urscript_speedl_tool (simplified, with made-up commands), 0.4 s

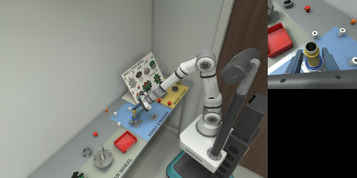R -50 949 865, -75 62 -24, -30 0 95, 42. Base. Camera 1912, -4 65 76, 100 6 0

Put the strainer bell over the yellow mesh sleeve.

speedl(in_tool([-0.047, 0.043, -0.172, -0.04, 0.00, 0.02]), a=5)
rq_move(130)
set_base([0.000, 0.000, 0.000])
